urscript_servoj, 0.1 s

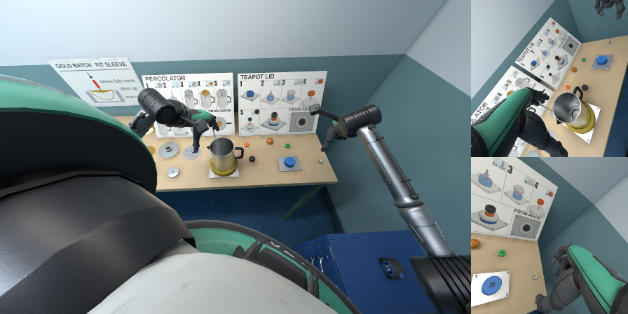R joints 43 16 -47 86 13 -79 47, 573 -56 990, 2 0 -100, 100 -4 3, 43, tips 15 5 123, 16 82 116, 6 43 74, -10 40 66, -22 39 60. L joints -27 36 24 143 37 -80 16, 331 316 1029, 0 0 -100, -100 0 0, 96, tips 15 12 123, 21 -106 124, 4 -106 125, -13 -107 122, -28 -104 102. Torso joints 390. Base. Head 31 54. Camera 69 37 1438, 49 30 -82, 51 -86 -1
servoj([0.7587, 0.2827, -0.8281, 1.5079, 0.2296, -1.3747, 0.8207]) # right
rq_move(140) # right
set_thumb([0.015, 0.005, 0.123]) # right
set_index([0.016, 0.082, 0.116]) # right
set_middle([0.006, 0.043, 0.074]) # right
set_ring([-0.010, 0.040, 0.066]) # right
set_little([-0.022, 0.039, 0.060]) # right
servoj([-0.4729, 0.6206, 0.4118, 2.4957, 0.6390, -1.4047, 0.2755]) # left
rq_move(0) # left
set_thumb([0.015, 0.012, 0.123]) # left
set_index([0.021, -0.106, 0.124]) # left
set_middle([0.004, -0.106, 0.125]) # left
set_ring([-0.013, -0.107, 0.122]) # left
set_little([-0.028, -0.104, 0.102]) # left
set_torso([0.390])
set_base([0.000, 0.000, 0.0000])
set_head([0.5384, 0.9465])

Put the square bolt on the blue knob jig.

servoj([0.7519, 0.2773, -0.8213, 1.3666, 0.2049, -1.2345, 0.8137]) # right
rq_move(179) # right
set_thumb([0.015, 0.016, 0.107]) # right
set_index([0.017, 0.072, 0.107]) # right
servoj([-0.4734, 0.6202, 0.4127, 2.4956, 0.6398, -1.4047, 0.2749]) # left
